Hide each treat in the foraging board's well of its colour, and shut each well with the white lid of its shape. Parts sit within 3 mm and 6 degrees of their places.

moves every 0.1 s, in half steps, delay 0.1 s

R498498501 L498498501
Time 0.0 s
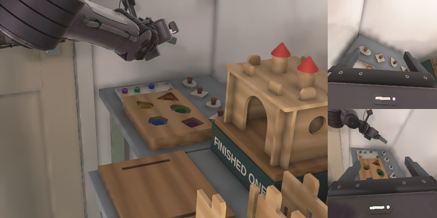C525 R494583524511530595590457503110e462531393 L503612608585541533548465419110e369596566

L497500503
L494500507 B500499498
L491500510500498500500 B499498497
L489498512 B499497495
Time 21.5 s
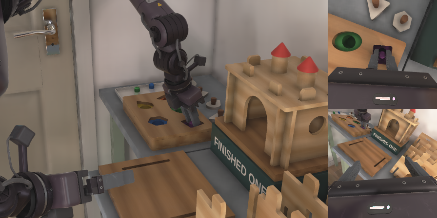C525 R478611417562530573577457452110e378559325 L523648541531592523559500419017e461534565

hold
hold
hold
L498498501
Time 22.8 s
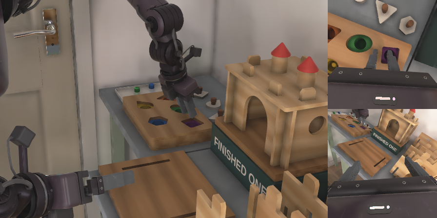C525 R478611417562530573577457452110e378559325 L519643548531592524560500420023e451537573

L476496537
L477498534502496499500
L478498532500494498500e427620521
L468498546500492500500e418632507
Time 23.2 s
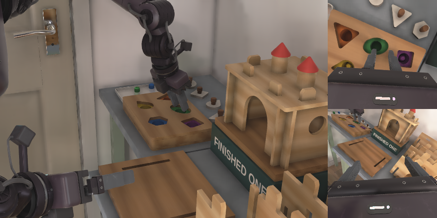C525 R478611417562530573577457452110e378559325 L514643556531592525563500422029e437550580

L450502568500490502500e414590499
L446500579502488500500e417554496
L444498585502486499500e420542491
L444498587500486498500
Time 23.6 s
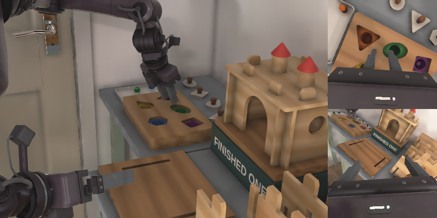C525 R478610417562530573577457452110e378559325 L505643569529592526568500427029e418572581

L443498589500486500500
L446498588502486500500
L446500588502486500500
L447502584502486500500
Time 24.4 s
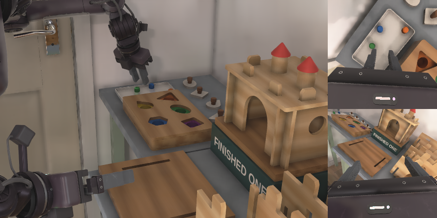C525 R478610417562530573577457452110e378559325 L482644607523592532583499444029e393583573

L485512521502494500500
L492510508
L497502503500498500500
L498498500
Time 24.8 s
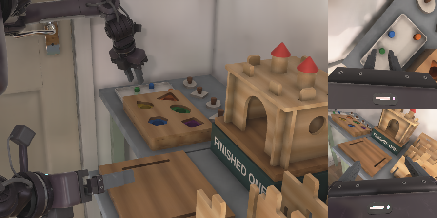C525 R478611417562530573577457452110e379559325 L479646611521592534585500447029e392584572

hold
hold
hold
L501506502
L503514505
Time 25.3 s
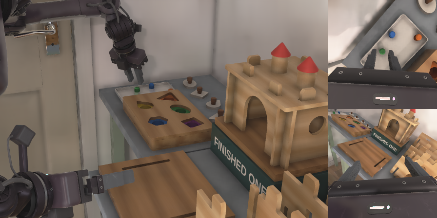C525 R478610417562530573577457452110e378559325 L479646611521592534585500447029e392584573

L505520505
L503522505500502498497
L500518502
L496512501500500500500
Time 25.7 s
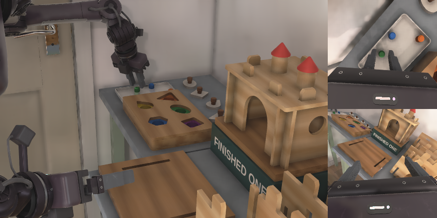C525 R478611417562530573577457452110e378559325 L481652613522592533585500447029e393584572

L498506500
L500500500500500500497
hold
L498498500500500500497
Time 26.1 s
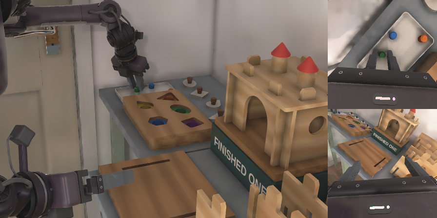C525 R478611417562530573577457452110e378559325 L481653613521592533585500447023e393584572

hold
L497498497500500498497
hold
L498498500500500500497
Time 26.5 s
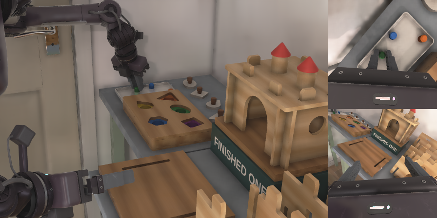C525 R478611417562530573577457452110e378559325 L481653613522592533585500447018e393585572

hold
hold
L499484498
L499466496
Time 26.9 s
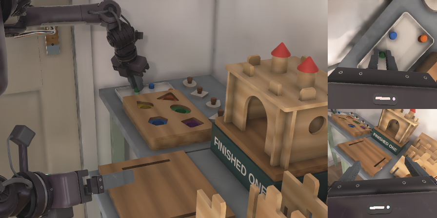C525 R478611417562530573577457452110e379559325 L481653613521592533585500447017e393584572

L509450482500504500500
L521444464500508500500
L537456441500512500500
L550476424500516500500
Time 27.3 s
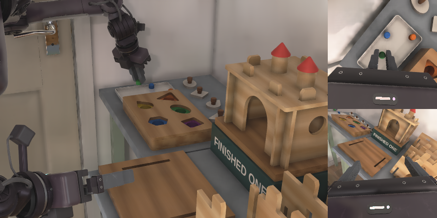C525 R478610417562530573577457452110e379559325 L483644609523592533583499444017e394583574

L555490417500520500500
L558496415500520500500e548472522
L556498413500520500500e555456526
L554498412500520500500e561458521
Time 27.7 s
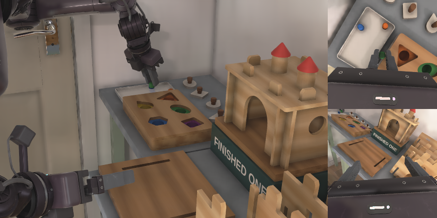C525 R478611417562530573577457452110e378559325 L495641592527592530575500433017e403579577

L554498414500518500500
L556498415498518500500
L553498420498518500500
L544502430500516500500
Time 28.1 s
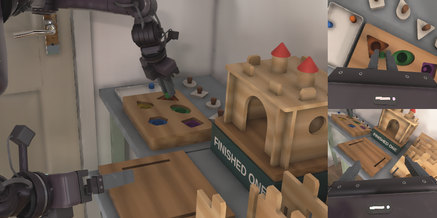C525 R478611417562530573577457452110e378559325 L508641573530592526564500424017e418570581

L528516453
L514528475
L504528491499502498500
L498520500
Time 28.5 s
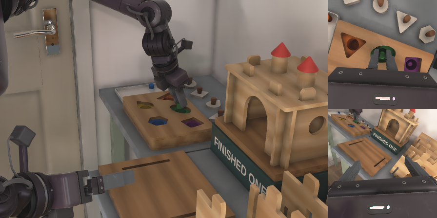C525 R478611417562530573577457452110e378559325 L515645562532592524559501419017e432558582

L496510501
hold
hold
hold
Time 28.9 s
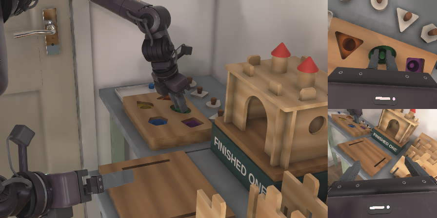C525 R478611417562530573577457452110e378559325 L515648562533592523558500419017e432557581

hold
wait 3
L498496500500500500506
hold
hold
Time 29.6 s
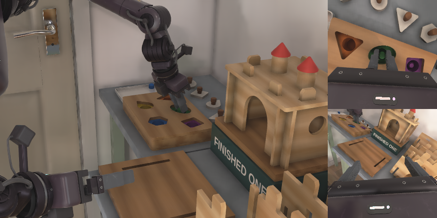C525 R478610417562530573577457452110e378559325 L515647562533592523558500419017e432557581

L496498499
hold
hold
L498498500
